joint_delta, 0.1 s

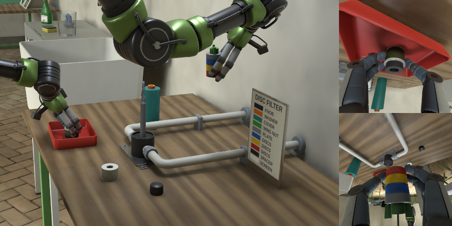R joints 5 27 81 49 -99 148, 585 -146 277, -37 32 -87, -64 -77 0, 37, tips 0 -26 145, 12 27 147, -12 27 146. L joints -10 -27 101 -50 -66 -49, 360 264 34, 47 2 -88, -3 100 0, 35, tips 0 26 145, 12 -27 146, -12 -26 146. Torso joints 733. Base. Camera -310 -1112 594, 58 75 -32, 80 -60 3

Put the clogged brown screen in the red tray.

R500500500500500500485t500514497i500487497m500488497 L501501498500501500485t500493498i500506498m500506498 B500500500
